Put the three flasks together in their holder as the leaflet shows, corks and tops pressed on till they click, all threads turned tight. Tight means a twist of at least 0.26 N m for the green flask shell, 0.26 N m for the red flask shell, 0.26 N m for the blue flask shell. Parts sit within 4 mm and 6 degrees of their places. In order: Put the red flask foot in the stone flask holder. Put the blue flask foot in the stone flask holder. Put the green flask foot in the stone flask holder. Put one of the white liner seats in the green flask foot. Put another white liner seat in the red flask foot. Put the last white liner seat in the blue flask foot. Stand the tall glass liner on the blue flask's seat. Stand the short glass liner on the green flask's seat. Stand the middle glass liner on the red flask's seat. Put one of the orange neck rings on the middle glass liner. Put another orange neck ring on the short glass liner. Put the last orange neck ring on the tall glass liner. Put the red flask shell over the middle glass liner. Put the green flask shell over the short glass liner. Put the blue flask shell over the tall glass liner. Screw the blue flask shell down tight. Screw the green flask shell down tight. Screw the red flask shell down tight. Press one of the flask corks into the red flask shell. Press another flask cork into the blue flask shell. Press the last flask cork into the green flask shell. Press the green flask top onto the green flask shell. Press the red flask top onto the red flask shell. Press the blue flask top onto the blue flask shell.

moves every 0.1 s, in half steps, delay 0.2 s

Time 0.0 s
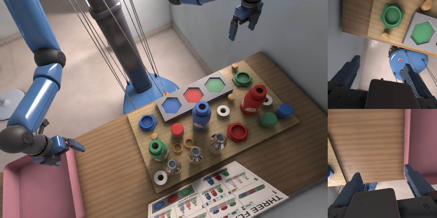C563 R381654285500600500411500454094e375605364 L563648410500600500411500454094e496613447

hold
B502504499
B508515495
B515529491
B521540487
B525547485
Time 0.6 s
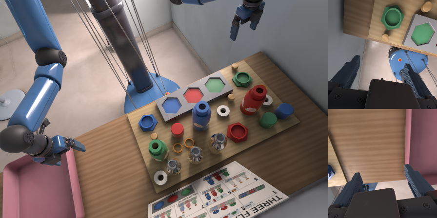C563 R383654285501600500411501455094e378605364 L565647408501600500411501455094e499613446

B526549485
B524546486
B520537488
B514525491
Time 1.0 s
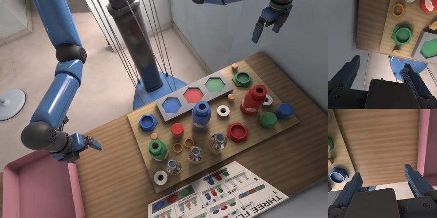C563 R398654286500600500409500458094e396605366 L586649402500600500409500458094e520613442

B506510496
hold
hold
hold
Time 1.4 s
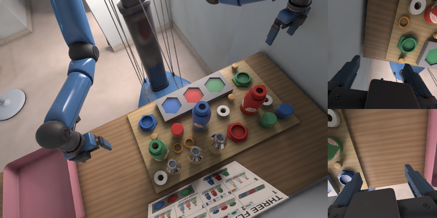C563 R408654286499600500408499461094e407605366 L599649397499600500408499461094e534613439

hold
hold
hold
hold
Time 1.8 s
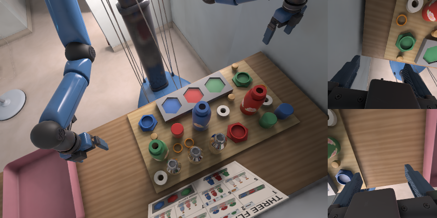C563 R405654287500600500408500461094e406605366 L596648397500600500408500461094e533613439

hold
hold
R502484501494500498500 L489494486497500497495
R512466502487500494500 L481492466494502498500
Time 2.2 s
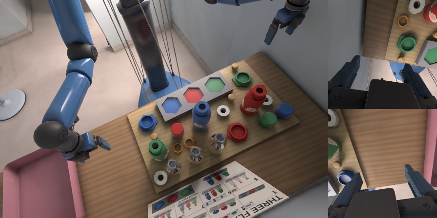C563 R407654286500600500408500461094e407605366 L597648397500600500408500461094e533613439

R526454503478500490500 L467490442493502497500
R533448506470500486500 L455488422493502497500
R531456510473500489500 L445488406491504498500
R524470509482500493500 L439486397490504497500
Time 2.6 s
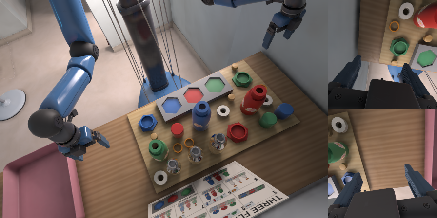C563 R409648287504599490408500461094e407608370 L593647390502600496408500461089e531614438

R512484504493500497500 L436486394490502497500
L436488392490502497500
L439490391488504496500
L441488391488504496500
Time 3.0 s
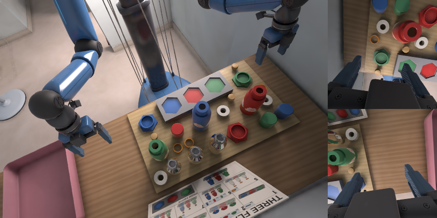C563 R414641289510597476408500461094e407612377 L578644365505599489407500463089e528613431

L441488391487504497500
L443486389485504496500
L444488391484504495500
L447488390481504495500
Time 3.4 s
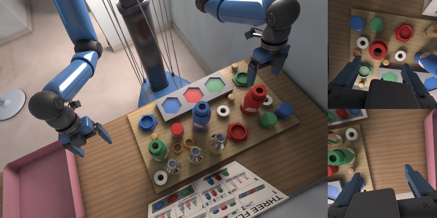C563 R415641288510597476408500461094e407611377 L565641341507598480406500466089e526610421

L454490398481504495500
L459492410484506495500
L473494435488504496500
L484496459490502497500
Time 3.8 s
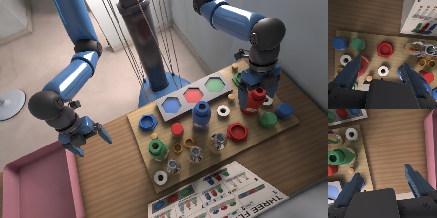C563 R414641288510597476408500461094e407611377 L554639318511594468405500469089e523605411

L494498482
hold
hold
hold
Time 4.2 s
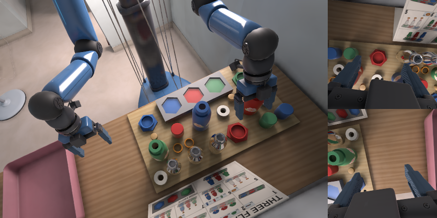C563 R414641288510597476408500461094e407611377 L550639310512592463404500470089e521602406

hold
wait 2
L502500501
hold
L502498501
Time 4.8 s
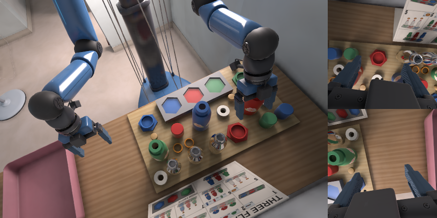C563 R414641288510597476408500461094e407611377 L551639310512592463404500471089e521603407

hold
hold
R500502500 L500502500
R500510500e499510502 L500510500e500510500
R500520500e499522502 L500520500e500522500
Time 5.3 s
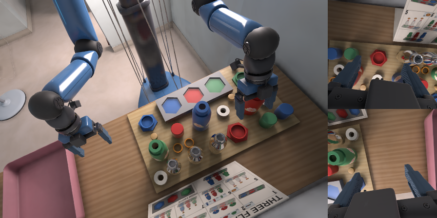C563 R414641288510597476408500461094e407611377 L551639310512592463404500471089e521602407

R500530500e500534500 L500530500e500532500
R500538500e499540502 L500538500e500538500
R500546500e500542503 L500548500e500542503
R500548500e499542504 L500550500e500542503
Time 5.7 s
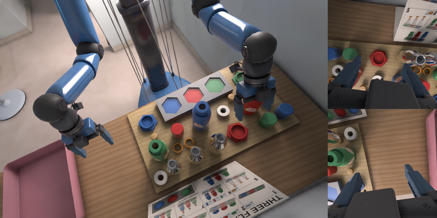C563 R414645288510597476408500461094e407616377 L551643310512592463404500471089e521607407

R500546500e499542504 L500546500e499542502
R499542502e500542503 L499540502e500542500
R499540502e499542502 L499540502e500542500
R500540500e499542502 L500540500e500542500
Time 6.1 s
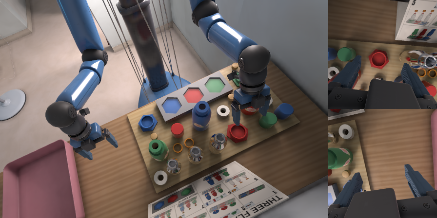C563 R414655288510597476408500461094e407625378 L551653310512592463404500471089e521616407

R500542500e499542502 L500542500e500542500
R502538501e500542500 L500538500e500542500
R502538501e500542500 L500540500e500542500
R500540500e499542502 L500540500e500542500
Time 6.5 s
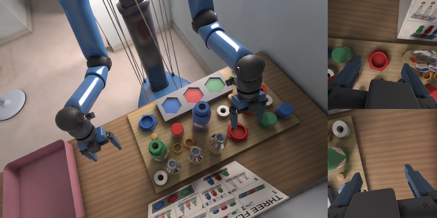C563 R414665288510597476408500461094e407634378 L551663310512592463404500471089e521625407

R500542500e499542502 L500542503e502542501
R500542500e499542502 L500540503e502542501
R500540500e499542502 L500540500e500542500
R499540502e499542502 L500540500e500542500
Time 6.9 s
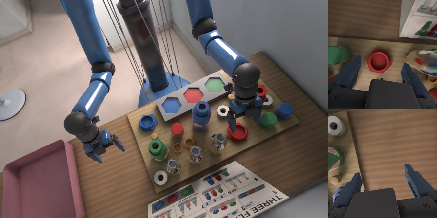C563 R415674288510597476408500461094e407643378 L551672310512592463404500471089e521634407

R500540500e499542502 L500540500e500542500
R500540500e499542502 L500540500e500542500
R500540500e500542500 L500540500e500542500
R500538500e500542500 L500538500e500542500
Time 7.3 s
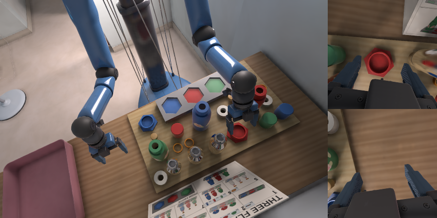C563 R414683288510597476408500461094e407653378 L551681310512592463404500471089e521644407

R500532500e498540499 L500532500e501540498
R500522500e500534497 L500522500e501532498
R500512500e500518500 L500512500e500518500
hold
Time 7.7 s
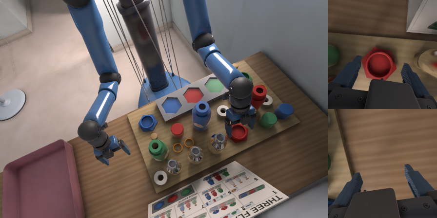C563 R414692288510597476408500461094e407662378 L551690310512592463404500471089e521653407

hold
R499500502 L499500502
hold
hold
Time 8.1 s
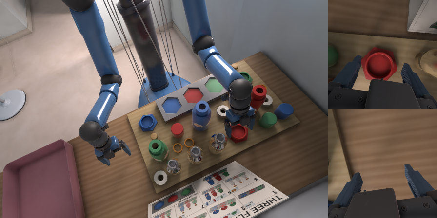C563 R415693288510597476408500461094e407664377 L551691310512592463404500471089e521655406

L503502503
L503506505
L503512505
L502518504
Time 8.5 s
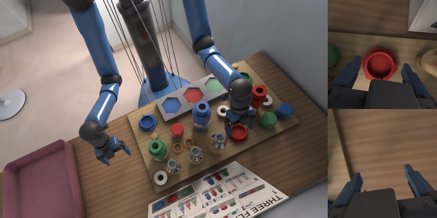C563 R414693288510597476408500461094e407664377 L551691310512592463404500471089e521655407

L502522501
L500522500
L500518500
L499514502
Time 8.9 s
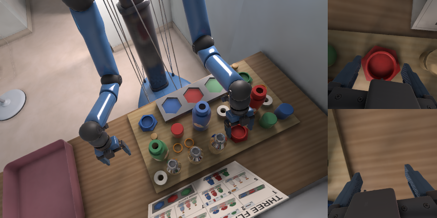C563 R414693288510597476408500461094e407664377 L552695311512592463404500471089e521656408

hold
hold
L500500500
hold
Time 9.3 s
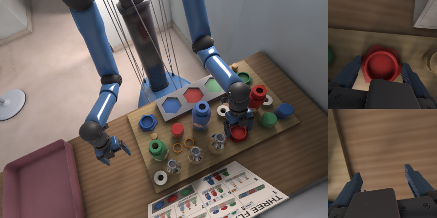C563 R414693288510597476408500461094e407664377 L551698311512592463404500471089e521656408

L502500501500500500475
hold
hold
hold
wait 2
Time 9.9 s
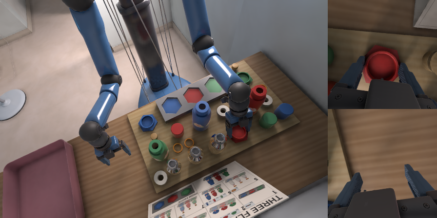C563 R414693288510597476408500461094e407664377 L552698311512592463404500471071e521656408

R502498504498500499495 L500496500
R510496516 L499482502500502500500
R520494532 L497464507500504500504
R536492555498498499500 L486452530500508500500
R549490576498496499500 L475446557500512500500
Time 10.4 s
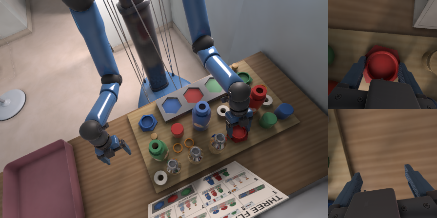C563 R415693289511596476408500461094e407665379 L552698311512592463404500471071e521656408

R560486592496496499500 L463446581500514500500
R564484598494496498500 L456450596500514500500
R566482597495494496500 L448460602499514502500
R565484591494490495500 L443468603499514502500
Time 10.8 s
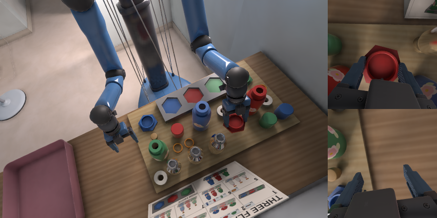C563 R425691305511596474409500459089e409669392 L546686322509592462402501479071e519661416

R559496576492488494500 L434476598498516499500
R549508560492486494500 L423486592500516500500
R534516543492488494500 L412504583500514500500
R521518528494492495500 L407520571502514501500
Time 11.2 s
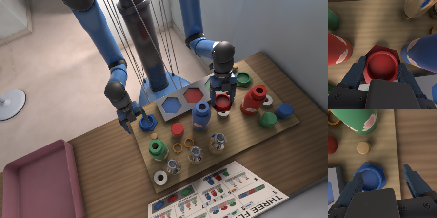C563 R439688324516594469412500453089e408672409 L534678344505591459401500489071e513668432

R510512513 L409532552502514501500
R503504503 L420538536502512501500
L441534519504508501500
L464524510504506501500
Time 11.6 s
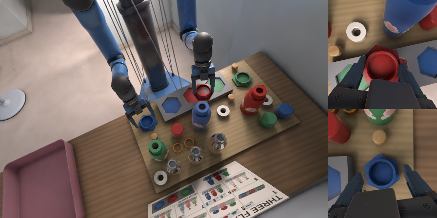C563 R445691331521592466415500448089e405672418 L515681359501591459400501500071e507672449

L482512503
hold
hold
hold
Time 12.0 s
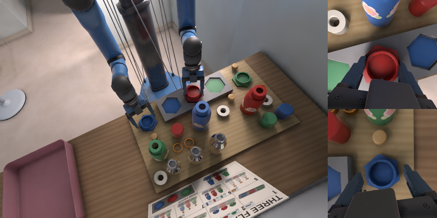C563 R445691331521592467415500448089e405672417 L506687362498592461400500504071e506672454

R504502501 L504506501
R507506501500498500500 L506514502498500499500
R506512499 L503518503
R503516500 L502518501
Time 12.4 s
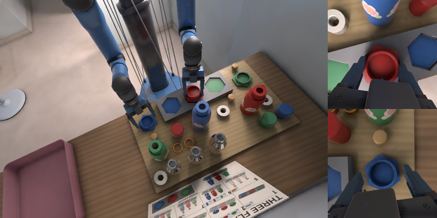C563 R445692331521592467415500447089e405672417 L506688362498592461400500505071e506672455

R502520501 L500518500
R502522501 L500514500
R500520500 L500512500
R500514500 L501508498
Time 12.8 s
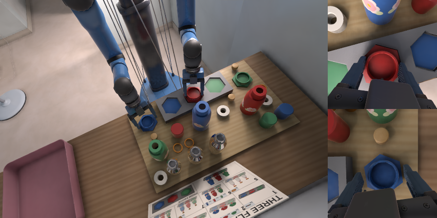C563 R446696331521592467415500447089e405672418 L506691362499592460400501505071e506672457

R500506500
hold
hold
hold
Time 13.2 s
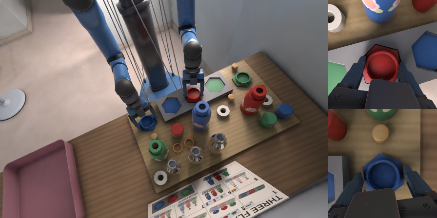C563 R446698331521592467415500447089e404672420 L506693362498592461400500505071e506672458

hold
hold
R503500500
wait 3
R500498500500500500475 L503502500500500500519
hold
hold
